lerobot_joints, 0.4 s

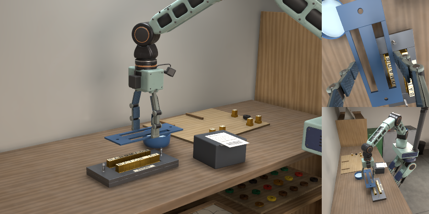R joints -48 48 -15 77 13 57 119, 499 371 901, 0 0 -100, -100 -2 0, 79. Torso joints 353. Base. Camera -522 1166 1298, 74 -62 -25, -64 -77 2
{"j1.pos": -47.8, "j2.pos": 48.2, "j3.pos": -15.4, "j4.pos": 76.5, "j5.pos": 13.2, "j6.pos": 57.1, "j7.pos": 119.0, "grip.pos": 57, "t1.pos": 353.1, "forward.pos": 0.0, "left.pos": 0.0, "turn_left.pos": 0.0}

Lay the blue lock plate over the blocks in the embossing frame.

{"j1.pos": -54.6, "j2.pos": 51.0, "j3.pos": -15.0, "j4.pos": 73.5, "j5.pos": 13.5, "j6.pos": 57.2, "j7.pos": 126.5, "grip.pos": 50, "t1.pos": 353.3, "forward.pos": -0.1, "left.pos": 0.1, "turn_left.pos": 0.0}
